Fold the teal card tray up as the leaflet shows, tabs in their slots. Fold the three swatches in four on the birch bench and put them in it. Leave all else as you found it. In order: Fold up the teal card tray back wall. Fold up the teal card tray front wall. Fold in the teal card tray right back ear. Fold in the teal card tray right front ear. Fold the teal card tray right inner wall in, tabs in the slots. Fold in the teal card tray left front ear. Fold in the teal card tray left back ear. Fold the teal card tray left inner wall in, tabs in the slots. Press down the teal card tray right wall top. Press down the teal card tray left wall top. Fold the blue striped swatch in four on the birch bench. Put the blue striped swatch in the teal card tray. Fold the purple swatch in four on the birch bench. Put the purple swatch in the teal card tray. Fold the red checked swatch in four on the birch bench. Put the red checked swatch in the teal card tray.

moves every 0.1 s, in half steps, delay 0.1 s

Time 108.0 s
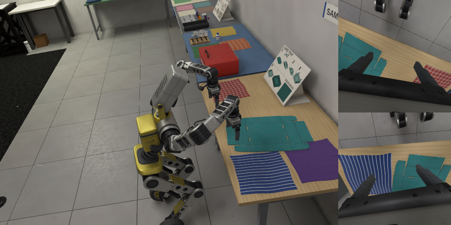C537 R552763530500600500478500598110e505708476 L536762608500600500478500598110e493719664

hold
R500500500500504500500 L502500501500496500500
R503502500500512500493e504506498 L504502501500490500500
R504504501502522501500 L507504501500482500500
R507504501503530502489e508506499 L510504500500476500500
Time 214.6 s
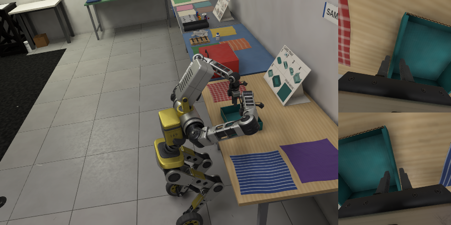C537 R581785572500600500512500401026e566725502 L574785629500600500513500401027e522717677

hold
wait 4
L500502500
hold
L500502500
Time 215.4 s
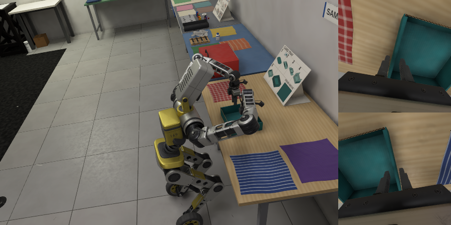C537 R581784572500600500513500401026e566725502 L574784629500600500513500401027e522717677

hold
hold
L501504498500500500481
L500506497500500500473
L500510497
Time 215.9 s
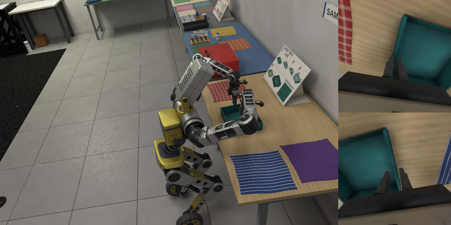C537 R581784572500600500513500401026e566725502 L574785629500600500513500401000e522717677

L498512499
L500514500
L500512500
L500512500
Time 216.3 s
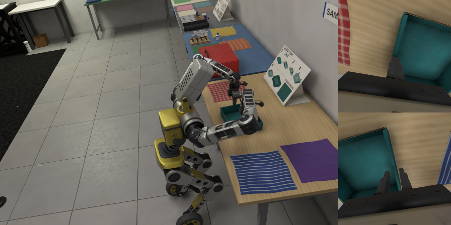C537 R581784572500600500513500401026e566725502 L574788629500600500513500401000e523718677

L500516500e502500497
L500520500
L500526500
L499530502
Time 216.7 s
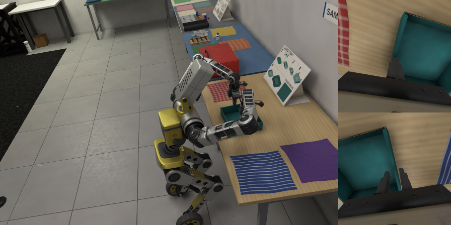C537 R581784572500600500513500401026e566725502 L574788628501600500513500401000e523717677

L499532502
hold
hold
hold
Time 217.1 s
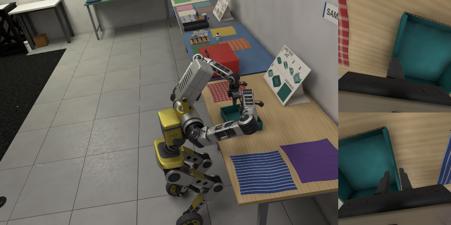C537 R581784572500600500513500401026e566725502 L574788628501600500513500401000e523717677

R503504502500500500482 L500524503
R503506502500500500474 L499518502
R502510501 L499510502
R502512501 L499502502
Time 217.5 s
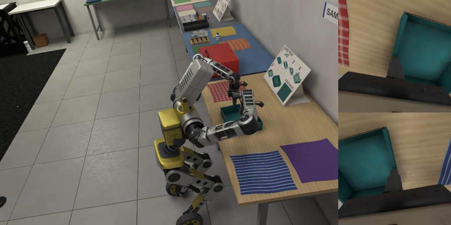C537 R581785572500600500513500401000e566725502 L574788629501600500513500401000e523717677

R500512500 L500492500
R500512500 L500484500
R500512500 L500478500
R500514500 L500478500
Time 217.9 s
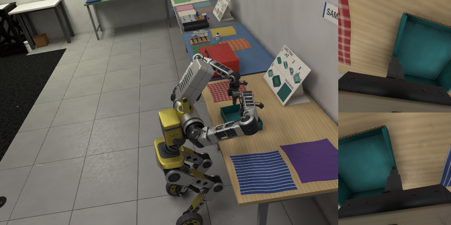C537 R581788572500600500513500401000e567726502 L574785629500600500513500401000e522717677

R500516500
R500522500 L502498501
R501526498
R501528498
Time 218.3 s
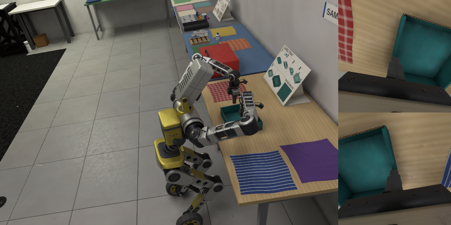C537 R581788572501600501513501401000e567727502 L574783629500600500513500401000e521716677

hold
hold
hold
L503500500
L506500499
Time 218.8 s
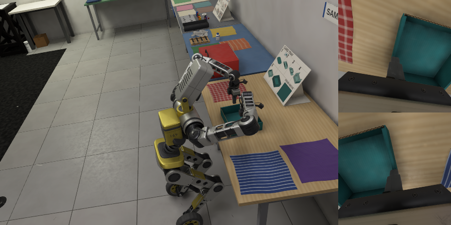C537 R581788572501600501513501401000e567727502 L574783629500600500513500401000e521716677

hold
hold
hold
R501520498 L498498499499506502500
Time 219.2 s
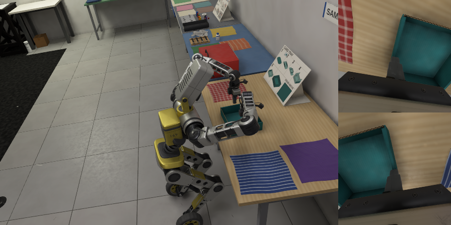C537 R581788572501600501513501401000e567727502 L574783629500600500513500401000e522716676

R500514500 L495494496499514502510
R500504500 L489490494500520500508
R500494500 L486486492500526500500
R500480500 L485486490500528500504
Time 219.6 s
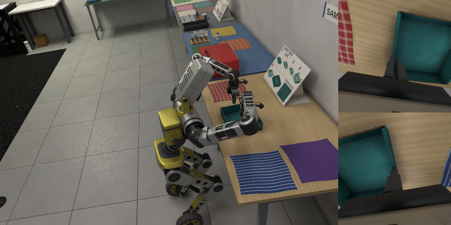C537 R581788572500600500513500401000e567726502 L572781627500600500499500400006e521716677

R498468499500496500510 L483488489500528500508
R493472489500484500508 L483488489500526500500
R487480482500472500500 L483490489500526500504e494494498
R482484478500464500505e487496477 L484494488500528500500
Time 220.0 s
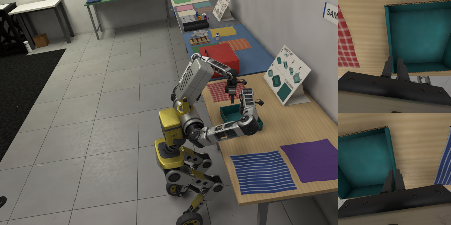C537 R580782570500600500524500403006e565725499 L568778625500600500478500402018e519716678

R482484478500464500510 L484498488500528500500
R483486479500464500500 L484500488500528500500
R483490479500464500503 L484500488500528500505
R483494479500464500500 L484498488500526500500
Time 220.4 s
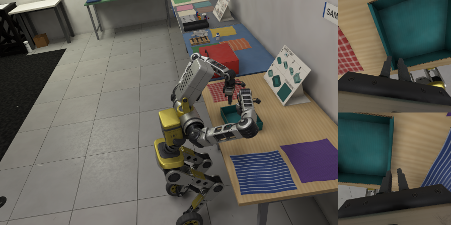C537 R576779565500600500550500413019e563725494 L565778622500600500458500409023e519716678

R485496480500464500503 L484498485500526500500
R486498479499464502500 L484500485500528500500
R485498480499464502500 L484500485500528500505
R487498482500464500500 L484500485499526502500
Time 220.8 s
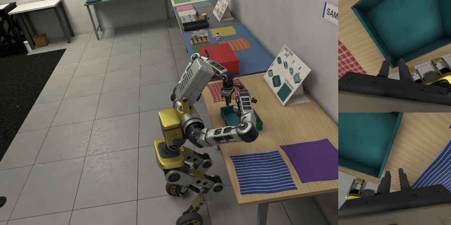C537 R573778561500600500572500430022e562728490 L561777619501600500440500420028e520716678

R487498482500464500505 L485500483499526502500
R487498482500464500500 L484500482500528500500
R487498482500464500503e491504483 L484500482500528500505
R485498483500464500500 L484498482500528500500
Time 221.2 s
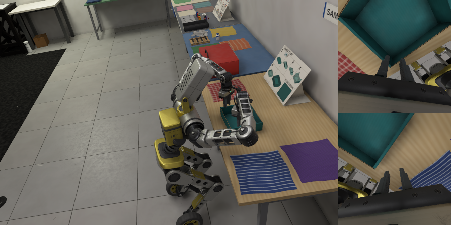C537 R570777557500600500588500453030e560730486 L558777615500600500424500435033e521717677

R485500483500464500503 L485500483500526500500
R488500483500464500500 L485500480500526500500e503494490
R488500483500466500503 L485500480500528500505
R487498484500466500500 L485500480500528500500
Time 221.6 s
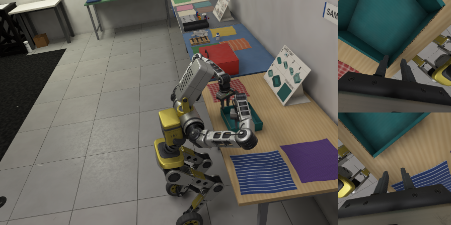C537 R567777553500600501598500479036e558732482 L555777611500600500412500452038e522716675

R487498484499464502503 L485500480500528500500
R488500486499464502500 L485500480500526500500
R490500484500464500503 L485500480500526500504
R490500484500464500500 L488500483500522500500
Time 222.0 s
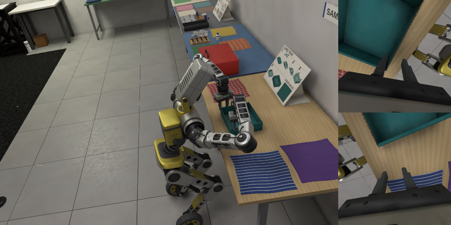C537 R564777550500600500600500506042e557734479 L551777607500600500404500471042e524716673

R490500487500466500500e490502487 L493500487500516500500
R493500492500480500500 L495500493
L498500499
hold
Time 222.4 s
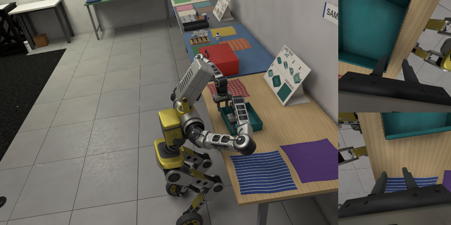C537 R563777548500600500597500522042e556734477 L550777605501600500403501478042e525716672

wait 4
L497500500
hold
hold
hold
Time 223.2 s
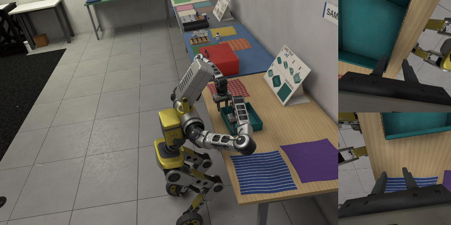C537 R563777548500600500598500522042e556734477 L550777605500600500403500477042e525716672

B499500502
B499500507
B499500515
B499500524
B499500532
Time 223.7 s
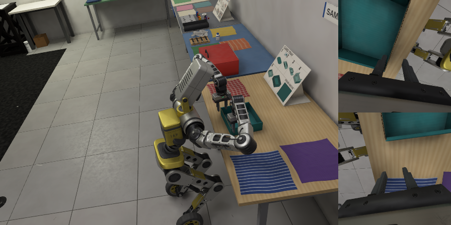C537 R563777550500600500597500525042e560734480 L548777607500600500403500474042e521716674

B499500539
B498500546
R500500503 B497500553
R499500502500498500500 L499500502 B497500559
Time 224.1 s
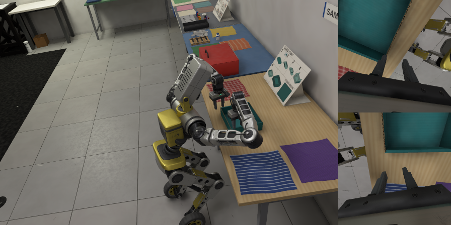C537 R565777561500600500593500537042e571734492 L543777615500600500407500462042e506716679

B498500564
B498500568
B497500572
B496499576
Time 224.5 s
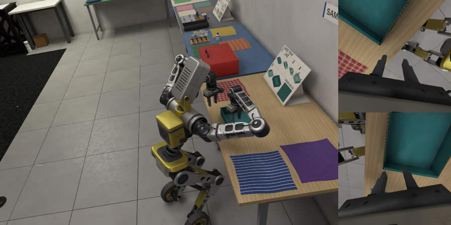C537 R565777579500600500583500556042e585734513 L533777627500600500417500445042e483716682

B496499579
R502500501 B497500581
B497500582
B497500582
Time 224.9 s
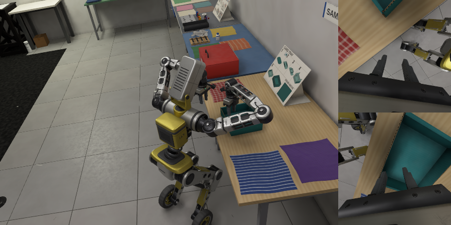C537 R560777599500600500567500574042e596734541 L517777638500600500433500426042e455716679

R498500499 B496500581
B496500579
B497500577
B497499574
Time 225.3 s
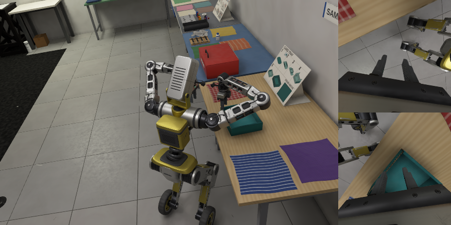C537 R551777618500600500547500588042e600734570 L499777645500600500453500412042e429716670

B497499570
B497500565
B498500560
B498500554
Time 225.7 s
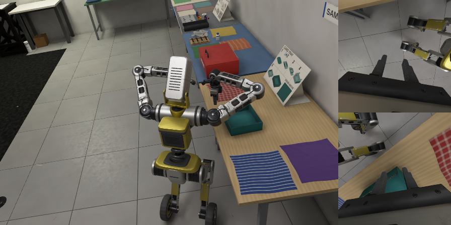C537 R539777631500600500527500596042e597734594 L483777647500600500472500404042e410716657

B498500548
R501500498 B498500541
B499500533
B499500526
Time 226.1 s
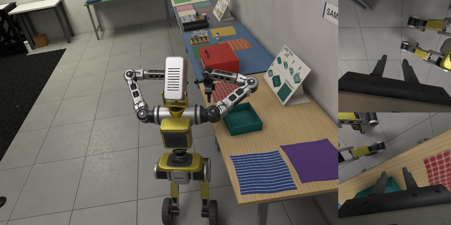C537 R530777639500600500514500599042e593734609 L472777647500600500486500401042e399716647

B499500518
R501500498 L503500500 B499500510
B498500503
B491500500
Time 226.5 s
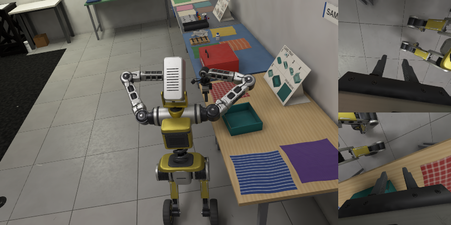C537 R527777641500600500509500600042e592735612 L469777646500600500491500400042e397716644

R500500500 B480500499
B468500500
B458500500
L498498499 B450500501
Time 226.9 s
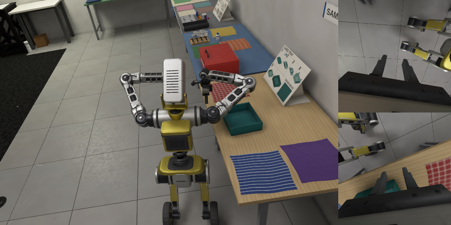C537 R526777631500600500509500600042e591735599 L468777636500600500491500400042e396716632

B444500501
B439500500
B436500500
B435500500
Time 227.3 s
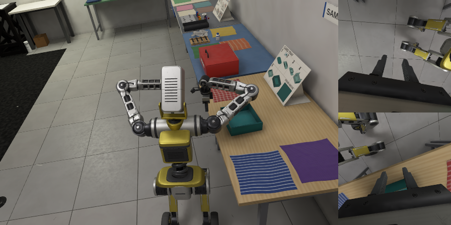C537 R524777605500600500509500600042e588735573 L466777611500600500491500400042e393716605

B436500500
B439500500
B444500501
B451500501
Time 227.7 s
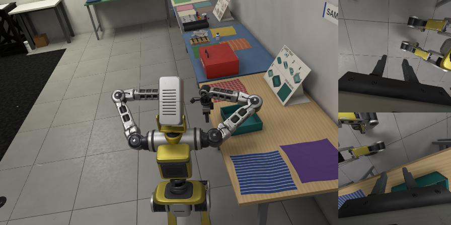C537 R521777578500600500509500600042e586735546 L463777583500600501491501400042e391716578

B460500500
B470500500
B480500500
B491500500
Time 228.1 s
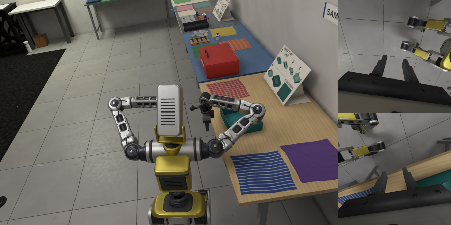C537 R519777561500600500509500600042e584735532 L461777567500600501491501400042e389716564

B499500497
B502500491
B502500484
B502500476
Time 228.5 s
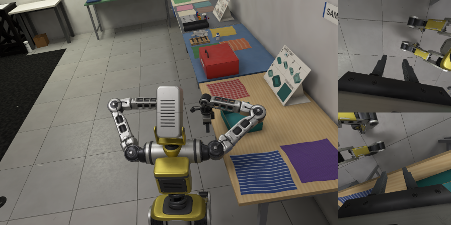C537 R520777560500600500511500599042e585735529 L462777566500600500489500401042e391716566

R500500500500502500500 B502500469
B503500462
R501500498 L501500498 B504500456
B505500450
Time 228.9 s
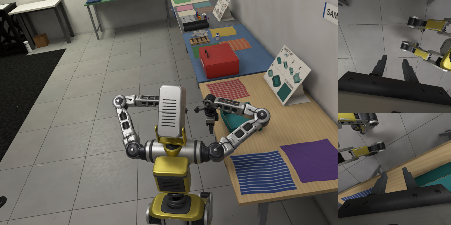C537 R527777555500600500521500598042e589735517 L470777568500600500479500402042e400716576

B505499444
L502500501500502500500 B506499439
B507500434
L500500500 B507500430
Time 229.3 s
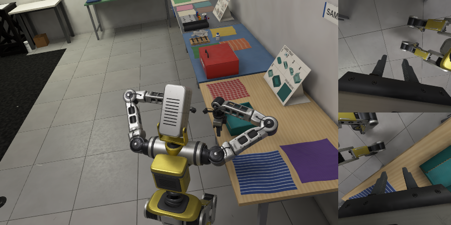C537 R539777546500600500538500592042e593735496 L485777568500600500461500408042e418716589

B507499426
R501500498 B507499423
B508500421
L500500500 B508500419
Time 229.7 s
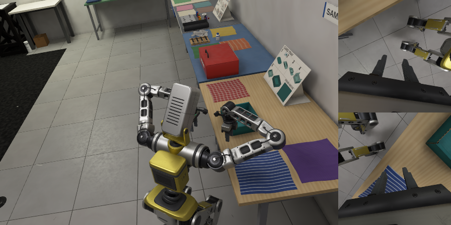C537 R550777531500600500559500581042e592735470 L503777565500600500441500419042e443716601

B508499418
B508499418
B508499418
B508500418
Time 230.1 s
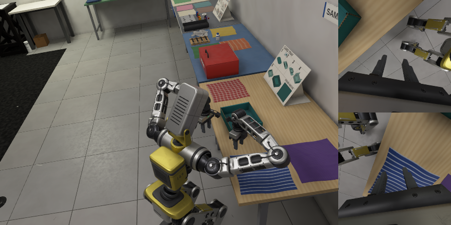C537 R559777512500600500577500564042e583735442 L522777557500600500423500436042e473716606

B508500420
B508500422
B508499425
B507499428
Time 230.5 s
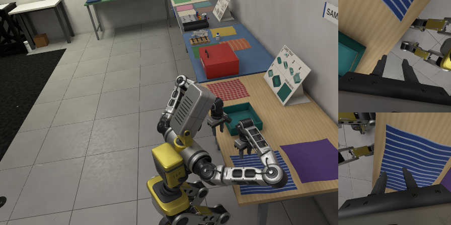C537 R562777493500600500590500543042e569735419 L537777545500600500410500457042e501716605

B506499433
B506500437
B506500442
B505500448
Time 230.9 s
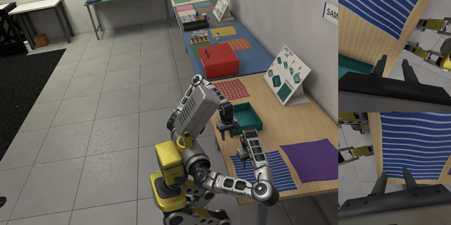C537 R561777476500600500597500524042e554735403 L547777532500600500403500476042e524716599

B505500454
B504500460
R502500501 B503500466
L499500502 B502500474
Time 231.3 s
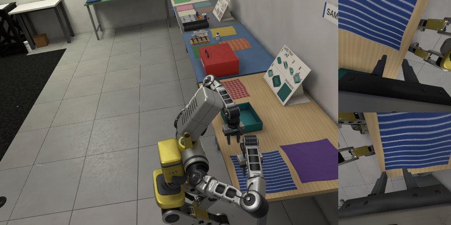C537 R559777465500600500599500511042e543735395 L553777523500600500401500489042e537716592

B502500481
B502500488
R500500503 L500500500500498500500
hold
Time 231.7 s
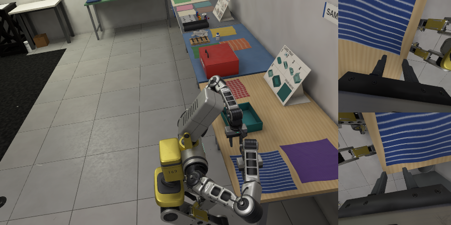C537 R558777461500600500600500506042e539735393 L554777519500600500400500494042e541716590

hold
hold
R497512500 L500512500
R496526502 L499526502
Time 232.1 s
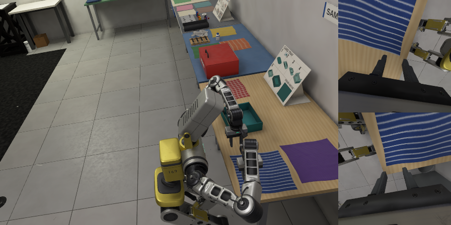C537 R558777462500600500600500506042e540735393 L554777520500600500400500494042e541716590

R494540501500502500500 L498540503500502500500
R494550501 L495550503
R493556502500502500500 L495556503500502500500
R492556501500502500500 L498556503500504500500
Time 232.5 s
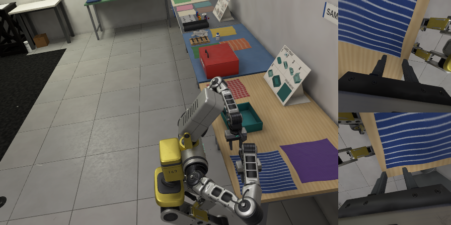C537 R557787462500600500600500505042e541739392 L554787520500600500400500495042e544720591

R492554501 L498554503
R493552502500502500500 L495552503500502500500e512516494
R493544502 L495544503e509512495
R494532501 L498532503500502500500e508510496
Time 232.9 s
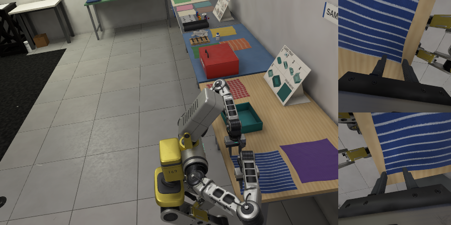C537 R555798462500600500600500503042e542744391 L553798521500600500400500497042e547724590

R497522500 L500522500
R500518500 L500518500
R502514501 L500514500
R500510500 L500508500
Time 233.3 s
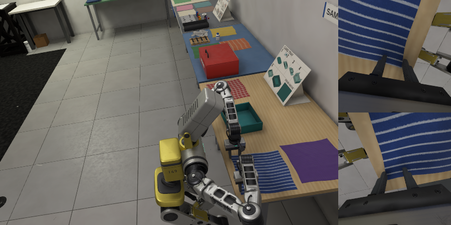C537 R554803462500600500600500503042e543745391 L553803521500600500400500497042e549726589

L500504500
R500502500500500500497 L500502500500500500497
L500502500500500500496
hold
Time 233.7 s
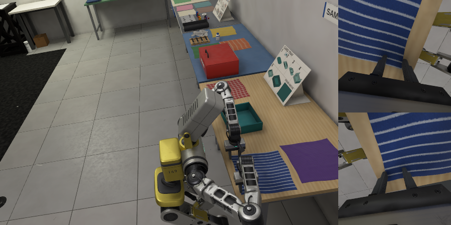C537 R554804462500600500600500503039e543746391 L553804521500600500400500497038e549726589

hold
hold
R500502500500500500495 L502502501500500500497
hold
hold
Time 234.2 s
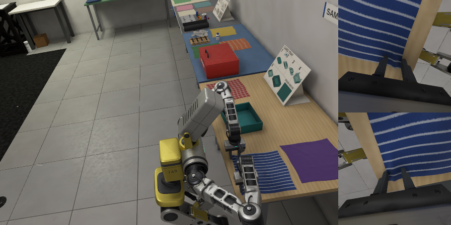C537 R554804462500600500600500503034e543746391 L553804521500600500400500497035e549726589

hold
R500502500500500500495 L500502500500500500494
hold
hold
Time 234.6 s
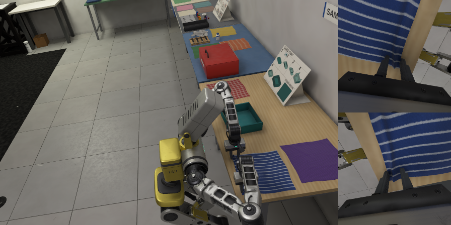C537 R554804462500600500600500503029e543746391 L553804521500600500400500497029e549726589

hold
R500502500500500500495 L500502500500500500495
hold
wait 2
R500502500500500500495 L500502500500500500495
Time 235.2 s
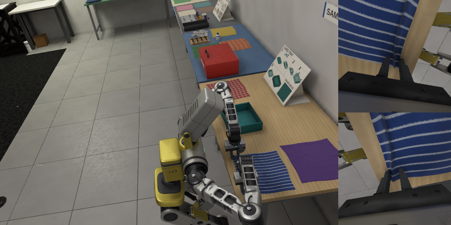C537 R554804463500600500600500503024e543746391 L553804521501600500400501497024e549726589

hold
hold
hold
R501502498500500500495 L502502501502500501495
hold
